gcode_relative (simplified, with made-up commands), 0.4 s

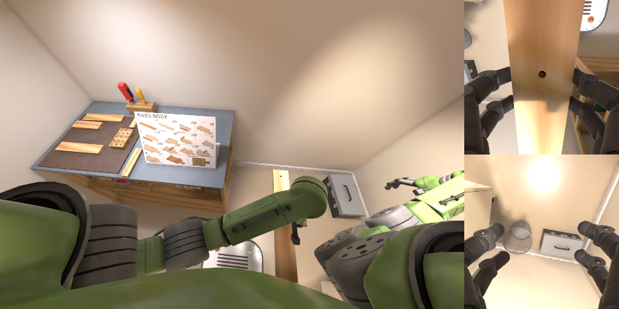R 355 -638 197, 4 7 -100, 96 27 6, 80, tips 19 -48 146, 18 48 146, -18 48 146, -18 -48 146. L 236 -171 200, 1 -6 -100, 3 100 -6, 56, tips 19 36 146, 18 -36 146, -18 -36 146, -18 36 146. Base. Camera 101 4 802, 55 5 -83, 10 -100 0

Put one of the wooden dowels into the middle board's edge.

T1 G91 G1 X-5.1 Y-21.1 Z1.2 A-2.0 B2.1 C-2.2 S80.8
T2 G91 G1 X-13.2 Y12.3 Z0.9 A2.1 B-0.3 C0.3 S41.2
